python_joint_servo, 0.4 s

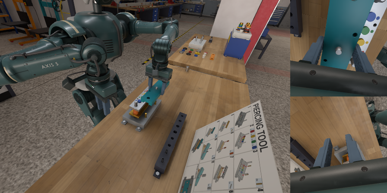R joints 92 82 -78 124 99 -102 -32, 338 -347 202, -1 1 -100, -97 26 1, 28. L joints 99 -1 -95 80 -80 87 -11, 429 -85 166, 0 1 -100, -100 2 0, 56. Torso joints 427. Base. Camera 626 -613 549, -35 72 -61, 88 47 6
right.servo_j([1.604, 1.436, -1.357, 2.168, 1.730, -1.772, -0.562])
right.gripper.move(0.028)
left.servo_j([1.726, -0.014, -1.655, 1.389, -1.402, 1.526, -0.199])
left.gripper.move(0.056)
torso.move(0.427)
base.move(0.000, 0.000, 0.000)

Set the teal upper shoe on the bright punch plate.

right.servo_j([1.602, 1.440, -1.358, 2.171, 1.728, -1.768, -0.563])
left.servo_j([1.721, -0.032, -1.652, 1.366, -1.406, 1.522, -0.167])
left.gripper.move(0.045)
torso.move(0.428)
